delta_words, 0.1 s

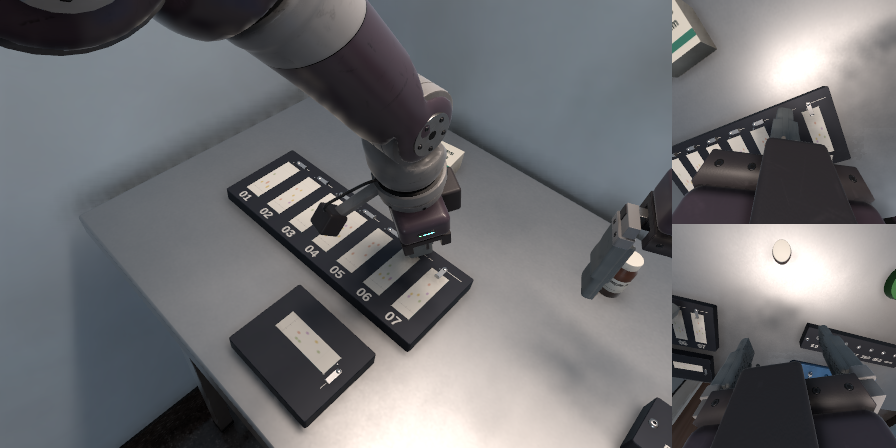R 294 351 230, 0 100 0, 94 0 -34, 94. L 113 439 356, 24 95 17, 21 12 -97, 0. Camera 476, 3 75 66, 100 -3 0

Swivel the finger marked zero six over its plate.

R right 0 tipaway 0 L up 2 away 2 tipaway 0 open 1
